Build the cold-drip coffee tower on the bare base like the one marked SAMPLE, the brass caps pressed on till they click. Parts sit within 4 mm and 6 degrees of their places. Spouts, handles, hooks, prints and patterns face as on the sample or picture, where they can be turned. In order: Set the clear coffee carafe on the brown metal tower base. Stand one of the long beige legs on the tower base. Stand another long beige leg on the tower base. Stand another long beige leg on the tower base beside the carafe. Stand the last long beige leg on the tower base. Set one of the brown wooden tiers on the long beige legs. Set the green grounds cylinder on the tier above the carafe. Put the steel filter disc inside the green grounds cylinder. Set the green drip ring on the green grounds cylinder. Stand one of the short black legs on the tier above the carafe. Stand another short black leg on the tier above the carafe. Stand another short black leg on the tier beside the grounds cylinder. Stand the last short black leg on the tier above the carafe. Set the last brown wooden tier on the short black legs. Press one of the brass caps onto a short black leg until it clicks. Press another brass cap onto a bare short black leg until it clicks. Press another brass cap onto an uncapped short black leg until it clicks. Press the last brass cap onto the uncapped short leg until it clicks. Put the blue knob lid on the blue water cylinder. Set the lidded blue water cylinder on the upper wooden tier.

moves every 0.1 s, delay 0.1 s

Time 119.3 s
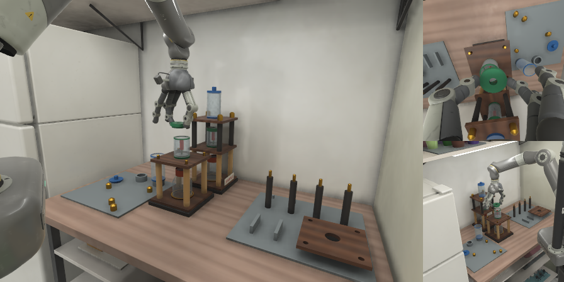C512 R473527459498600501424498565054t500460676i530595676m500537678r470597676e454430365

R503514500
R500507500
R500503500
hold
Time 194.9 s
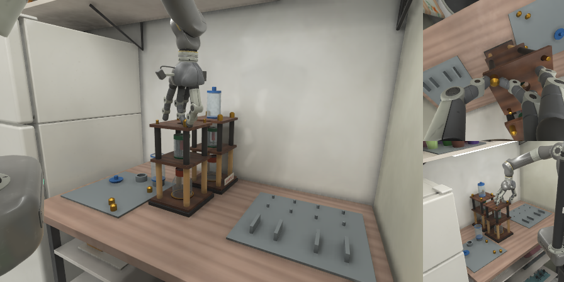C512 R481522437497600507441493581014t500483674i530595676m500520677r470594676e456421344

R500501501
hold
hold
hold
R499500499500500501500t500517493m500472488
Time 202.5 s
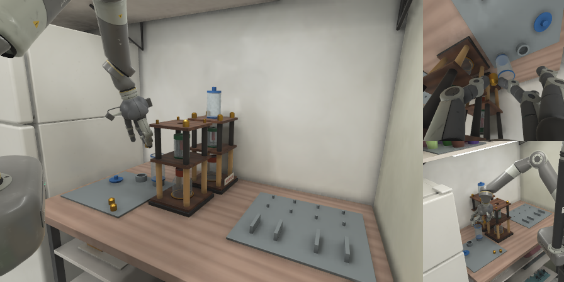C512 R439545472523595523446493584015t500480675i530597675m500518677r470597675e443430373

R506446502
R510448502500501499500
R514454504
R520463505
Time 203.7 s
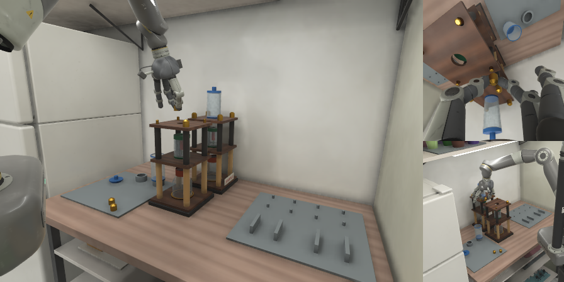C512 R467513478524595522446494584015t500480675i530595676m500518677r470595676e448427366

Rt500525489i500499500m500463480r500499500
Rt500520492i500496501m500470486r500496501
Rt500514495i500495502m500478491r500494502
Rt500512496i500498501m500481493r500498501
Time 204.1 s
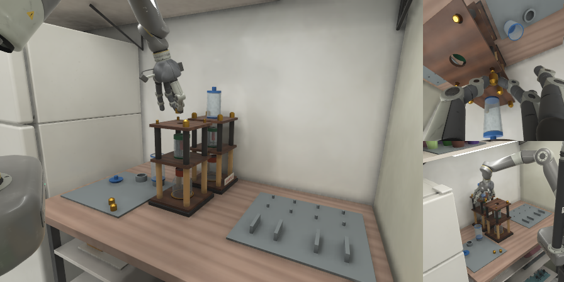C512 R468515478524594523446494584015t500480675i530592677m500518677r470592677e448428366

R500500500i500501500r500501500
R500502499500501500500m500481492r500503499
R500504499500501499500t500513495i500502499
R499505499
R499505499e503502502
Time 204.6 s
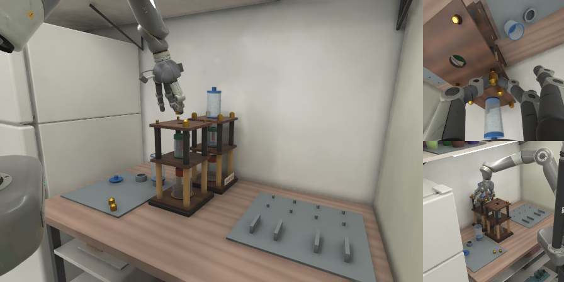C512 R468516478525594522447494585016t500479676i530592677m500519678r470593677e448428367

R500505499
R500505499
R500505500499500500500
R500505500
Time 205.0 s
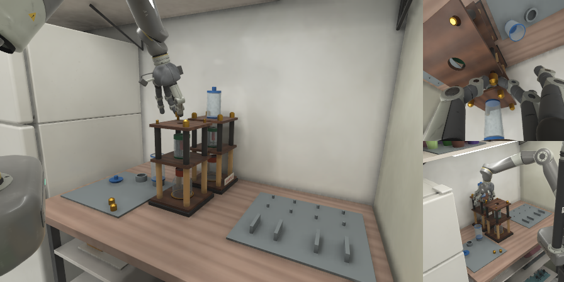C512 R468519478525594522447494584016t500479676i530593677m500519678r470593677e449428367

R500506500
R500506499
R500505499
R500505500
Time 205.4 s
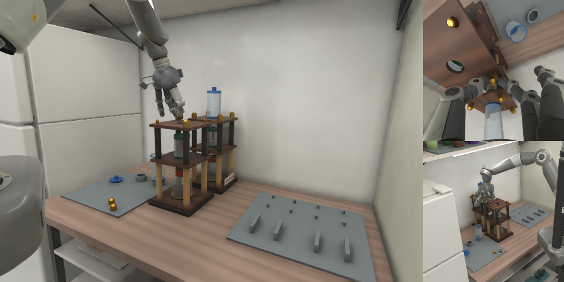C512 R468521478525594521447495585016t500479676i530593677m500519678r470593677e449429368

R500506500t500514494i500501499m500479491r500502499
R500508500t500517493m500475489
R500510500500500500500t500519492m500470486
R500512500t500522491i500501500m500466484
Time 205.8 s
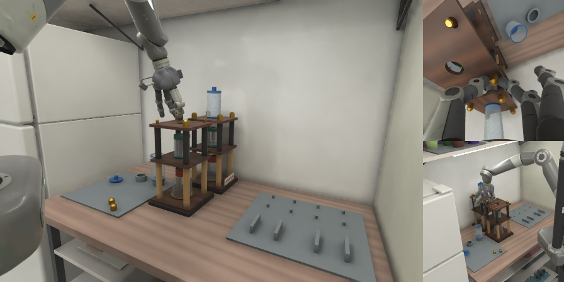C512 R468522478525594522447495585015t500480675i530594676m500519677r470594676e450429368

R500514500t500524489m500463480
R501516500t500527487m500459477
R501519500m500459478
R500501501t500526488
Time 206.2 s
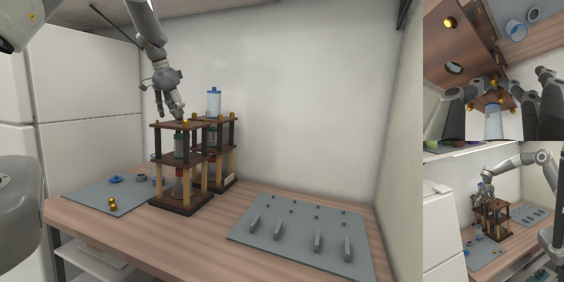C512 R468522478526594523447494584014t500481674i530595676m500519677r470595676e449429368

R500500501499500501500m500459478
hold
hold
hold
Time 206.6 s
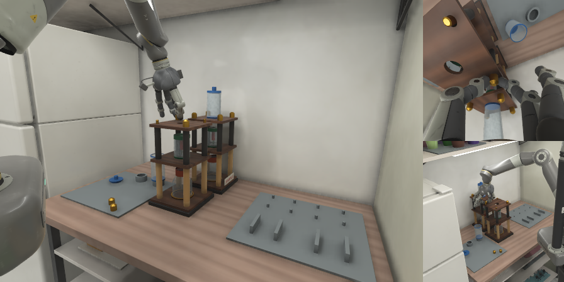C512 R468522478526594522447495584015t500481674i530595676m500519677r470595676e449429368

hold
R500502499
R500502498
hold
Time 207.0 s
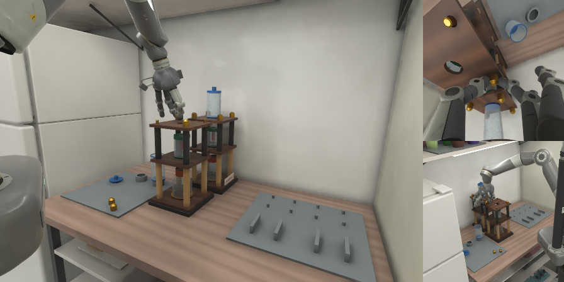C512 R468522478526594522447494584015t500481674i530595676m500519677r470595676e449429368

R500502498
hold
R500504498
R500506499
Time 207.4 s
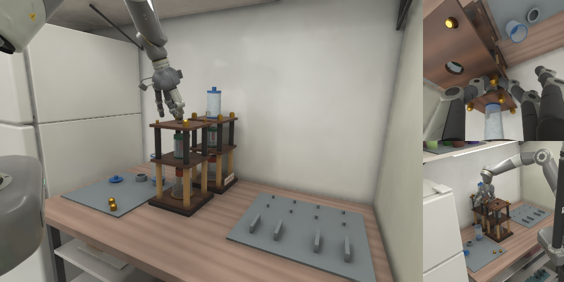C512 R467522478526594523447494584015t500481674i530595676m500519677r470595676e449429367

R500508499
R500511499499501500500
R500513499
R501515500499500500500
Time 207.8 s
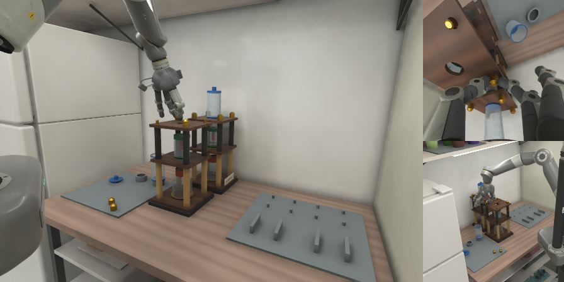C512 R467522477526594523447494585014t500481674i530595676m500519677r470595676e449429368

R501517500
R500519499
R500522499
R500524499
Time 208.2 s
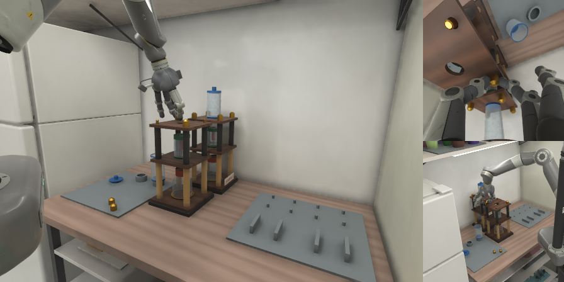C512 R468522478527593524447494584014t500482674i530595676m500520677r470595676e449429368

R500526500
R501502503500500500500
hold
hold
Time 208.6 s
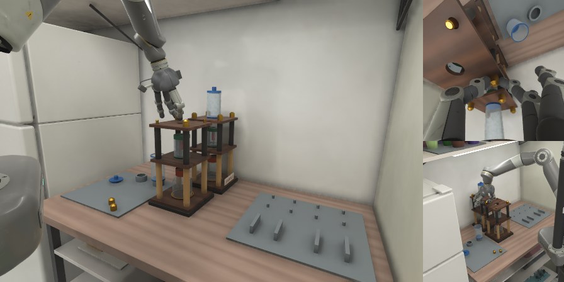C512 R468522478528593524447495584014t500482674i530595676m500520677r470595676e448428368

hold
hold
hold
hold
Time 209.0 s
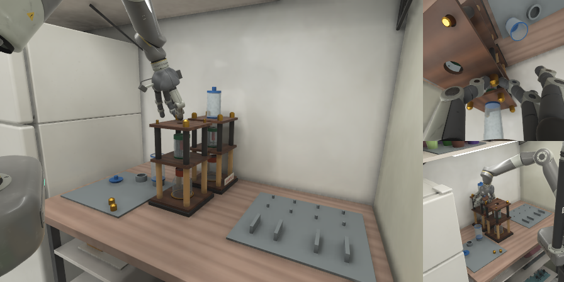C512 R468522478528593524446494584015t500482674i530595676m500519677r470595676e448428367

R500503500t500516494m500473489
Rt500503499m500495499
Rt500499500m500501500
Rt500498500m500502500
Rt500497500m500503500
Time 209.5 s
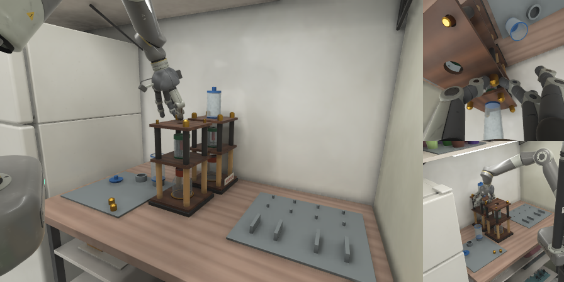C512 R468522478528593524446494584018t500480674i530595676m500522677r470595676e448428367

R500501500t500496500
R500496500m500502500
R500491500t500496501m500501500
R500488500t500497501i500507497r500507497
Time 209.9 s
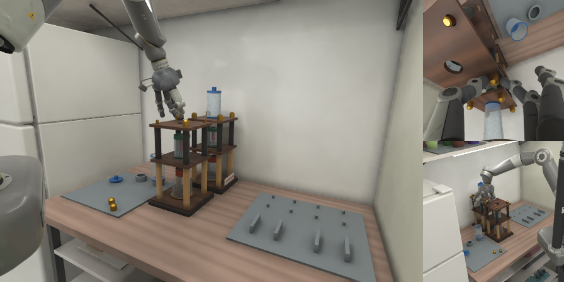C512 R468521478528593524446494584024t500477674i530595676m500524678r470595676e448428367

R500489500t500496501i500518490m500501500r500516491
R500493500i500520489r500517491
R500496500t500497501i500516489r500516490
Ri500513490r500514490
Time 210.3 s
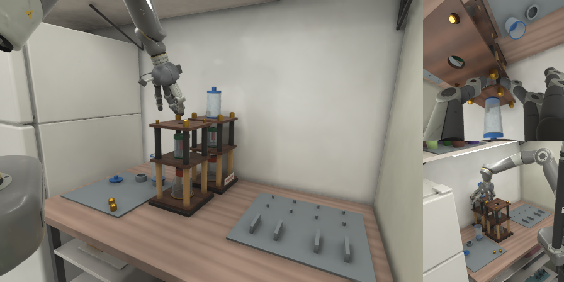C512 R468517478528593524446494584028t500474675i530613666m500525678r470611668e447427366

Ri500509492m500501501r500511491
hold
Rt500499500i500503497m500501500
Rt500503501m500495500r500502498
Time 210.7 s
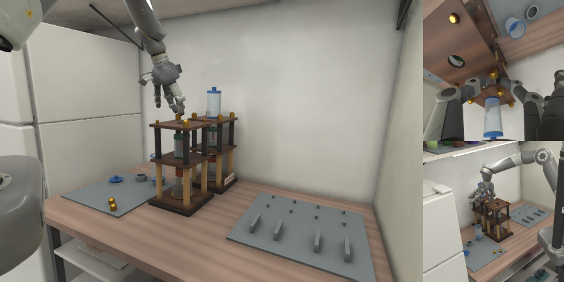C512 R468517478528593524446494584030t500473676i530623658m500526678r470623658e447427366

R500497500t500504501
R500494500t500505500i500501500m500495500
R500494500t500506500m500494500
R500496500t500506500m500495500
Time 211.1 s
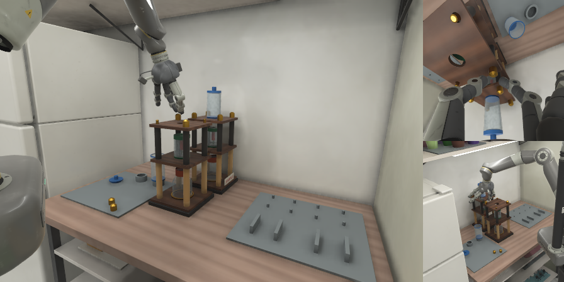C512 R468515478528593524446494584021t500476676i530625656m500521678r470624657e447427366

Rt500506500m500495500
Rt500506500m500494500
Rt500506500m500494500
Rt500506500m500494500
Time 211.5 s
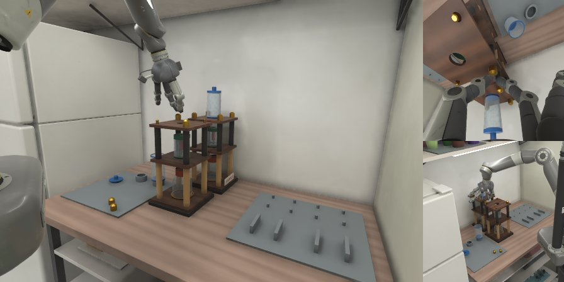C512 R468515479528593524447494584008t500483676i530625657m500514678r470625657e447427366

Rt500506500m500494500
Rt500503500m500498500
Rt500508497i500498501m500488495r500498502
Rt500517491i500495504m500474486r500495505
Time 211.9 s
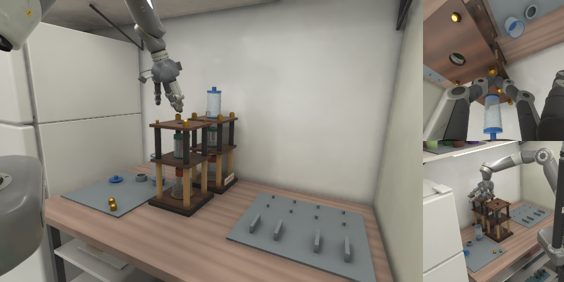C512 R468515478528593524447494584000t500488676i530625657m500509679r470625657e447427366

Rt500520490i500493506m500470483r500493506
Rt500513493i500492506m500479489r500492506
Rt500507497i500492506m500489495r500492506
R500502500t500500499i500492506m500498499r500492506
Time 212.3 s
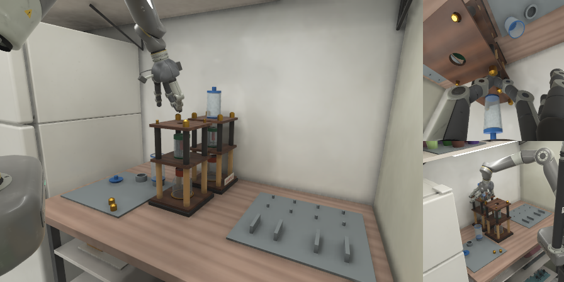C512 R468515478528593524447494584000t500490675i530616664m500507677r470616664e447427366

R500505500t500500499i500492505m500498499r500492505
R500506499i500492505m500498499r500492505
R500506499t500501499i500496502r500496502
R500505500i500499500r500499500
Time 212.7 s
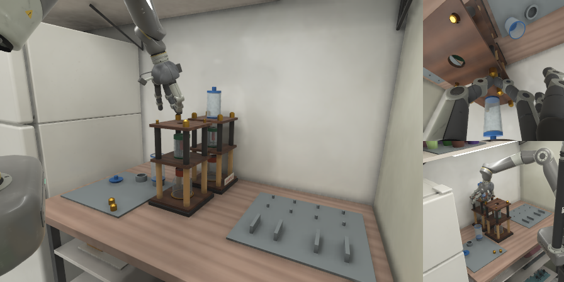C512 R468517478528593524446494584000t500488675i530607670m500508678r470607670e447427366

R500507500i500502499r500502499
R501508500i500503498r500503498
R501510499t500505498i500506497m500495498r500505497
R501512499i500506496m500494498r500506496
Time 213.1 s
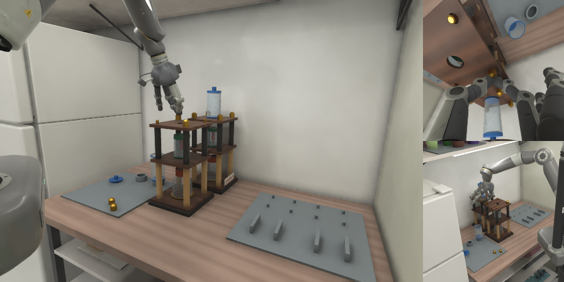C512 R467517479528593525446494584000t500487675i530608669m500508677r470609669e447427367

R501515500t500505499i500506496r500506496
R501517500r500505497
R501518499t500506499i500503498m500493499r500503498
R502521499t500505499m500494499
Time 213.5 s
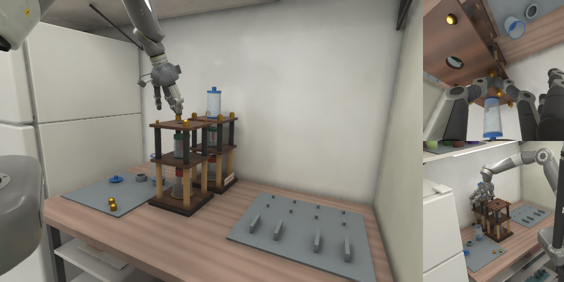C512 R467518479528593525446493584000t500487675i530615665m500508676r470616664e447427367

R502523500t500506499m500493499r500501499
R502525500
R501502503500500500500
hold
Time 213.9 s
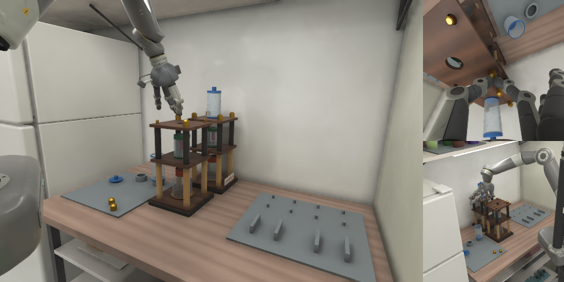C512 R467518478528592526446493584000t500488676i530617664m500509676r470617663e447427367

hold
Rt500506498m500492498
R501504500
hold
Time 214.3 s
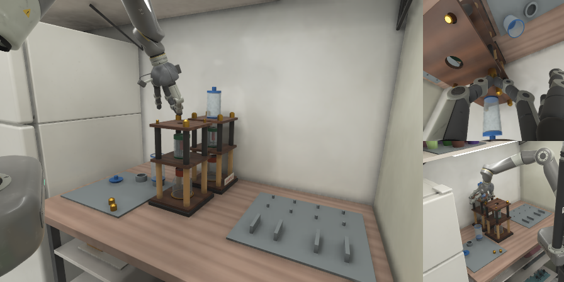C512 R467517479529592526446493584000t500488676i530617664m500508678r470617663e447427366

hold
R501498500m500493497
R501493500
R500491500
R499493499t500507497m500492496
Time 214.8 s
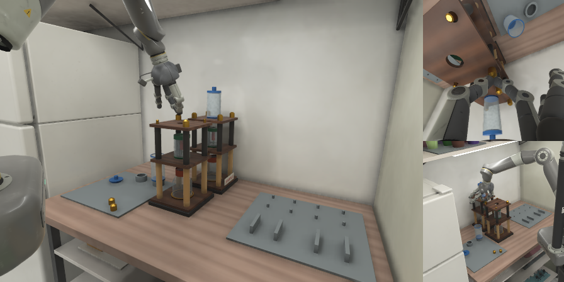C512 R468516479528592526446493584000t500489676i530617664m500508678r470617663e446427366

Ri500499500m500490496r500499501
Rt500508496i500498501m500489495r500498502
Rt500509496i500498501m500488495r500497502
Rt500509496i500498501m500487494r500497502
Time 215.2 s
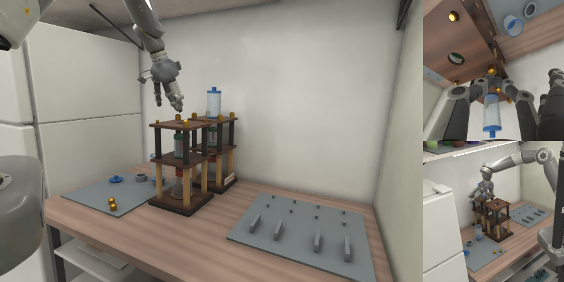C512 R467515479528592526446493584000t500489676i530615664m500507678r470617664e446426365

R499499500i500499501r500499501
R496496497499499500500t500500498i500502499m500497497r500503498
R490493493t500485500i500507495m500515500r500507494
R480496487499497501500t500475500i500510492m500527501r500509492
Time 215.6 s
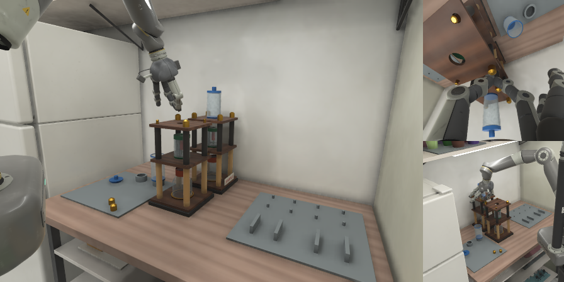C512 R466513478528593525446494584000t500488675i530615664m500508677r470616664e446426365

R470503481498494502500t500476501m500526502r500508493
R464508476496492502500m500516501
R459510473495491503500t500493500m500506500
R458511473495489503500
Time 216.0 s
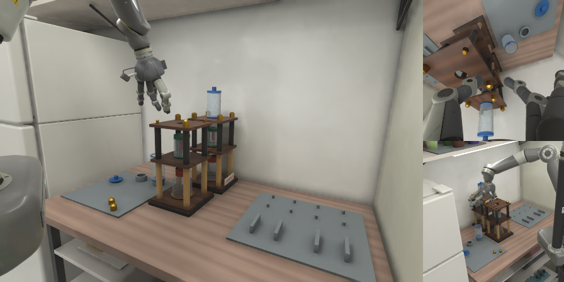C512 R452515470523594524438495578047t500464676i530624657m500534678r470624657e442421359

R459512472495489503500
R460513473495489504500t500501500m500499500
R461516475495488504500e499497493
R465521478495488504500
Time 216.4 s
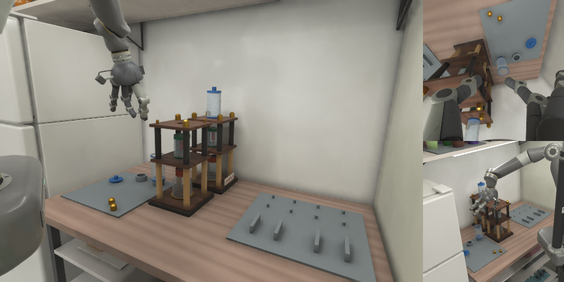C512 R433521458515597521425497566048t500463676i530624657m500535678r470624657e437417353

R469525480495489504500
R472529482494489504500
R476534485495489504500
R481538488495489503500
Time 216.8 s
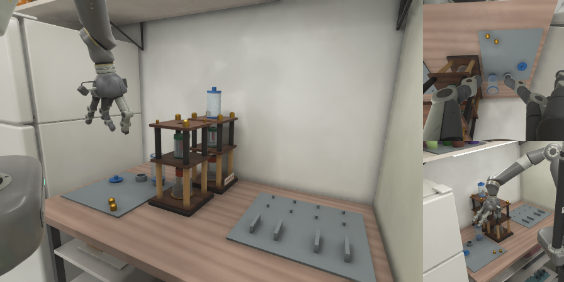C512 R419533450506599516415497553047t500464676i530624657m500534678r470624657e438418354

R485541490495489503500
R489545493496489504500
R494548495496489504500
R498550497495489503500
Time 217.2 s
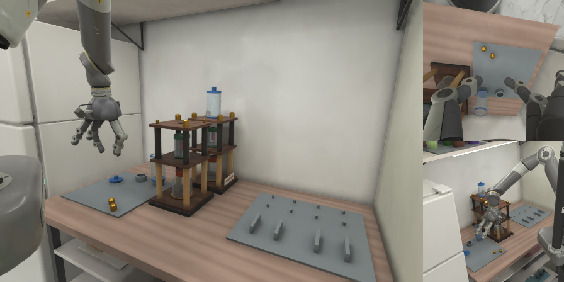C512 R413552446499600509407496537047t500464676i530624657m500534678r470624657e444425364

R499550500496490503500
R500548501497491503500
R501544499497493502500
R501534499499496501500
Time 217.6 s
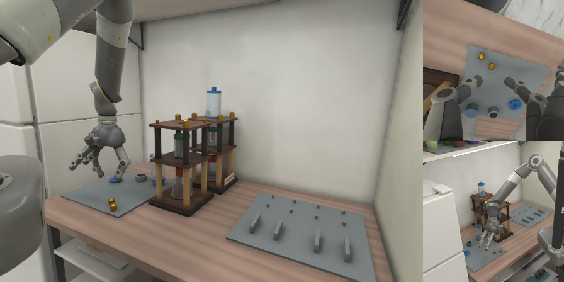C512 R412574446494600502403494524047t500464676i530624657m500534678r470624657e451438378

R499524500500497501500
R500514500
R501507500
R500502500
